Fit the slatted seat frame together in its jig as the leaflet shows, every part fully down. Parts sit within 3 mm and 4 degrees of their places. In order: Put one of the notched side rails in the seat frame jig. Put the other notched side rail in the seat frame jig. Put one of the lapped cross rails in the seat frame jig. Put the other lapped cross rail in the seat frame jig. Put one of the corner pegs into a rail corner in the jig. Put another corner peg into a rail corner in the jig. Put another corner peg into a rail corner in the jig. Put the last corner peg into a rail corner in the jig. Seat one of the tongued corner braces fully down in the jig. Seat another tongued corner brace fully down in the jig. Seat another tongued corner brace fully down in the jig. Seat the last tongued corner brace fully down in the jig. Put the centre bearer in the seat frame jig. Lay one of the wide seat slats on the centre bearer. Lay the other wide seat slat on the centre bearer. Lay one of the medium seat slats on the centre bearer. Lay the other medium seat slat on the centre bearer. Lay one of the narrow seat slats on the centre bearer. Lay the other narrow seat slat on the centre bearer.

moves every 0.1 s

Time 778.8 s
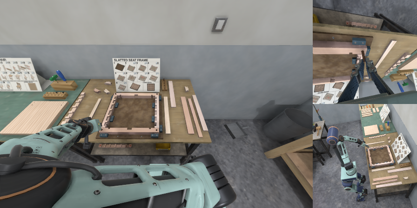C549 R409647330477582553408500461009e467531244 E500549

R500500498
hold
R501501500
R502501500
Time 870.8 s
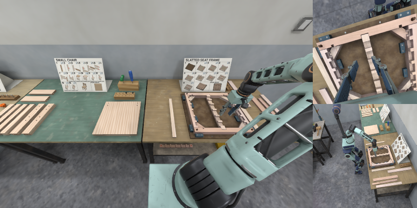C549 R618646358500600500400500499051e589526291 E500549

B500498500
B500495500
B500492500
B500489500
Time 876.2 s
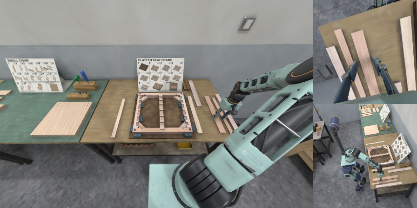C549 R614663359500600500400500498051e592534298 E500549

R500513500
R500507500
hold
hold
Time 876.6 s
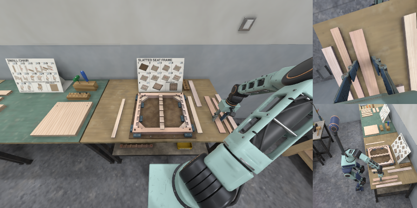C549 R614667360500600500400500498051e593536300 E500549

hold
R500500500500499500481
hold
hold
hold
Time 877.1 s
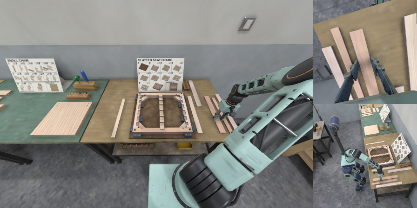C549 R614667360500600500400500497041e593536300 E500549

hold
hold
hold
hold
R500491500
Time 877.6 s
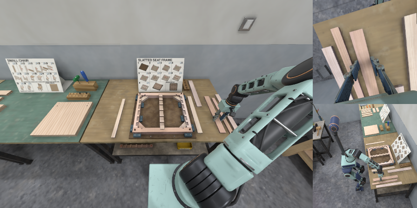C549 R614666359500600500400500497041e593536300 E500549

R499480500
R495465502500497500500
R488457504500494500500
R477464507500489500500e486481489
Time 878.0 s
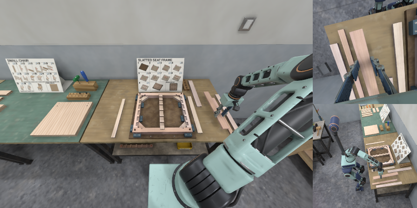C549 R612653360500600500400500493041e588528296 E500549

R469478509500484500500
R466490510500482500500
R465497511500482500500
R464500511500482501500
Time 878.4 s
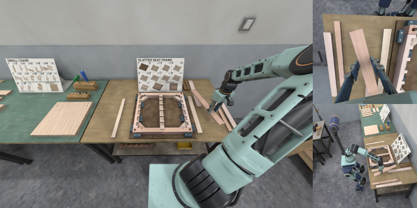C549 R596648365501600500407500464041e583524296 E500549

R464500511500482501500
R466500510500482500500
R465500510501482500500
R465500510501483501500
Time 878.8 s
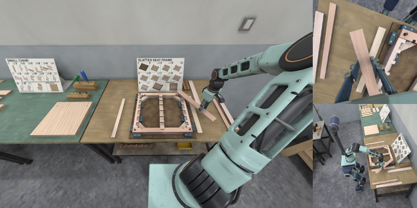C549 R582648368501600500418500443041e580524299 E500549

R465499511501482501500e496502508
R465499510500482501500e497503509
R465500510500482500500e495503510
R465500510501482500500
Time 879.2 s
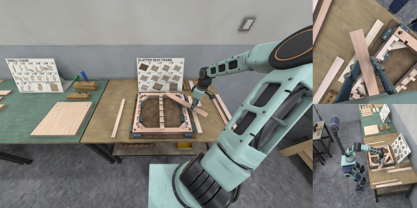C549 R565648373500600500439500421041e577525303 E500549

R465500510501482501500
R465499510500482501500
R466500510500483500500
R464500511500482500500
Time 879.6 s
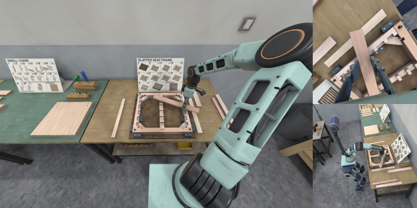C549 R550648377500600500463500407041e574526309 E500549

R465500510501482501500
R466500510501482501500
R465500510501483501500
R467502510500484500500e493511516
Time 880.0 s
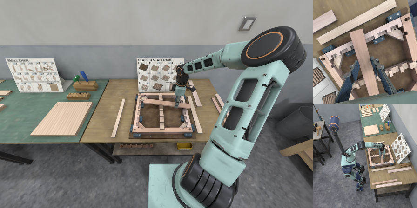C549 R535648381500600500489500401041e569529315 E500549

R471504509500485500500
R480508506500489501500
R489509503501494501500
R496506501
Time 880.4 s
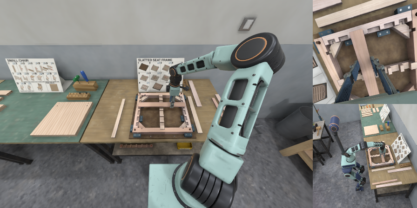C549 R527651383500600500503500400041e567533320 E500549

hold
hold
hold
R500500499499500500500
R500500500498500500500
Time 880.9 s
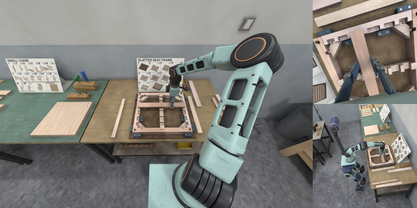C549 R527651383500600500503500400041e567534321 E500549

R500503501493500501500
R500507500487500502500
R499508500490500502500
R499507500497500502500
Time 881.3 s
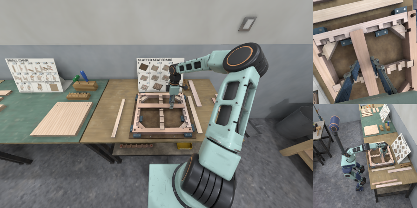C549 R527654383498599487503487401041e567541326 E500549

R502503499
R505501500
R504502501500500499500
R502503501500500498500
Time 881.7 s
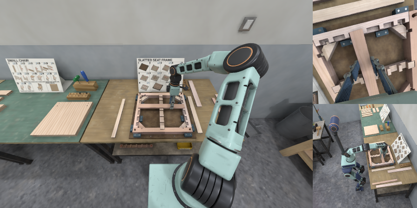C549 R528655383498599487503487401041e568541327 E500549

R501502502
R501501504
R501502503504500500500
R501503500508500500500
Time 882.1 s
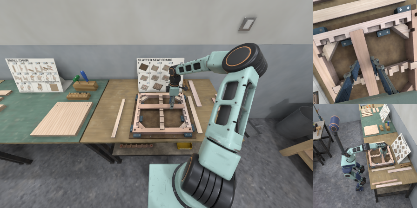C549 R527656384499599489503489401041e567541327 E500549

R501503498509500500500
R500503498507500500500
R500504499
R500503499
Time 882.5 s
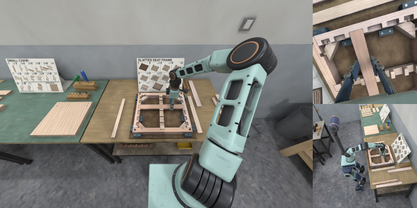C549 R527657383499600499503499400041e567537323 E500549

R500503499
hold
hold
R500502499499500499510
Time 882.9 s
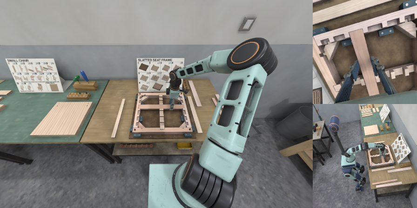C549 R527658383498600499503499400041e567537323 E500549

R500502499499500499505
hold
hold
hold
hold
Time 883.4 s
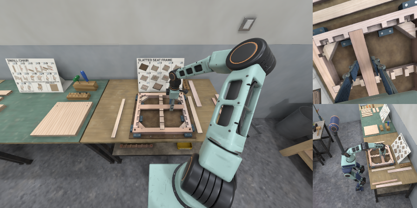C549 R527658383499600499503499400046e567537324 E500549

R500489501
R502479502500501500505
R511476506500508500500e505491490
R521480511500515500500e506495492
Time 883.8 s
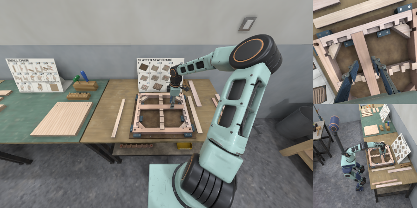C549 R529651384499600499498499400051e568534321 E500549

R527487514500519500500e506499495
R526495514500519500500
R527500514500519500500
R527501515500520499500
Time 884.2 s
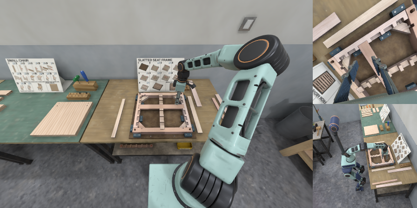C549 R539648390499600499473499404051e570535320 E500549

R526500515500520499500
R526500515500519500500
R527500514500519500500
R527500514501519499500
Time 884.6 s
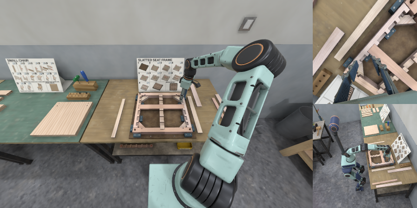C549 R552648397499600499443498418051e571538322 E500549

R526500514501519499500
R526500514500519500500
R527501515500519500500
R526500515501519499500
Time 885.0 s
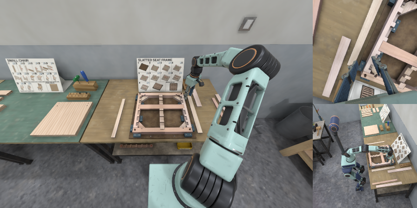C549 R563648404499600499422499438051e572542324 E500549

R526500514501519499500
R526500515500519499500e505515507
R527501515500519500500e505517508
R527501515501519500500e502516508
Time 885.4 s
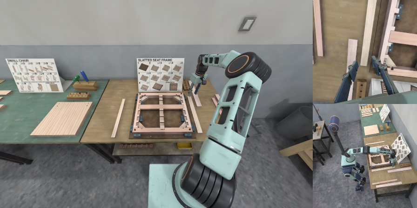C549 R575648410499600499407499462051e574548328 E500549

R526501514501520499500e501517509
R526504514500519499500
R524516513500517500500
R519527511501514500500
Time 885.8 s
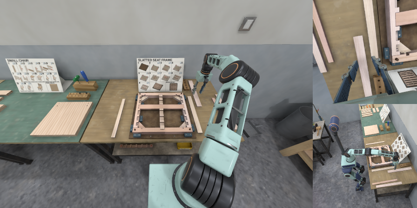C549 R586651417499600499401499490051e574558333 E500549

R512526507501509499500
R505519503
R501509500
R500503500
